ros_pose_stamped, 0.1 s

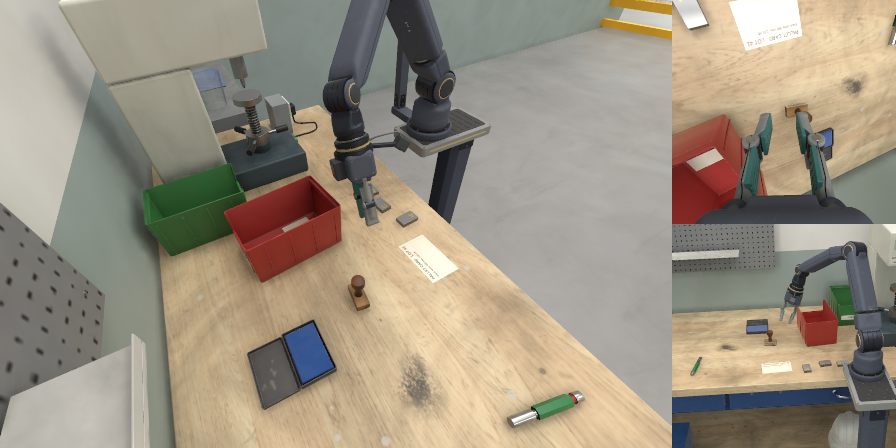R 482 276 165, -3 33 -94, 15 94 32, 30. Camera 710 666 596, -26 -65 -71, -90 44 -7
pose: {position: {x: 0.4822, y: 0.2759, z: 0.1654}, orientation: {x: -0.072, y: -0.983, z: -0.164, w: 0.029}}
gripper: {position: 0.0300}

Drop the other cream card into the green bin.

pose: {position: {x: 0.4465, y: 0.3001, z: 0.1364}, orientation: {x: -0.025, y: -0.974, z: -0.223, w: 0.028}}
